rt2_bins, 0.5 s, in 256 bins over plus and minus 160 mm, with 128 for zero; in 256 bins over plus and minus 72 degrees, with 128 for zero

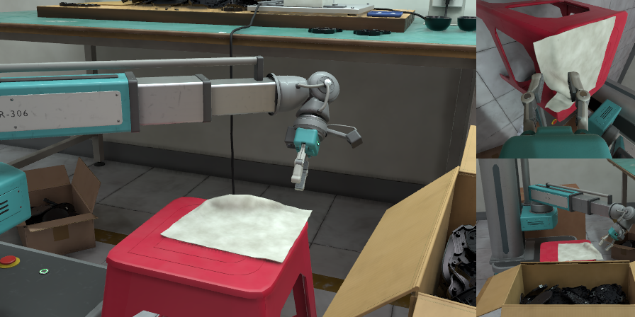R 350 -561 506, -65 1 -76, -76 0 65, 30. Camera -539 -773 863, 88 33 -33, 36 -93 1

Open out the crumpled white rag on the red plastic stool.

0 83 140 127 134 125 126 223
